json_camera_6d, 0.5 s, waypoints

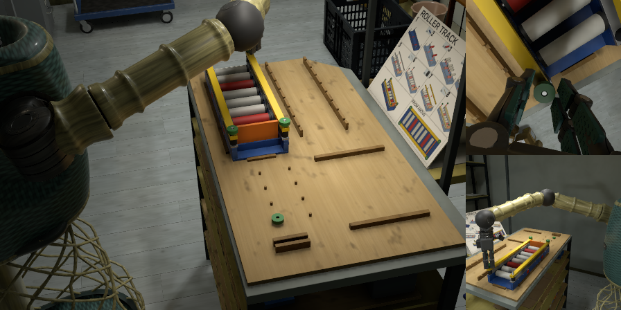R 52 -357 1932, 6 80 60, -79 -33 52, 36. Base. Camera 989, -5 -80 -60
{"arm": {"position": [0.052, -0.357, 1.932], "rotation": [-0.614, 0.504, -0.608, -0.787, -0.335, 0.518], "gripper": 0.036}, "base": [0.000, 0.000, 0.000]}

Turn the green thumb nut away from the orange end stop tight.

{"arm": {"position": [0.052, -0.357, 1.933], "rotation": [-0.602, 0.508, -0.616, -0.796, -0.328, 0.508], "gripper": 0.000}, "base": [0.000, 0.000, 0.000]}
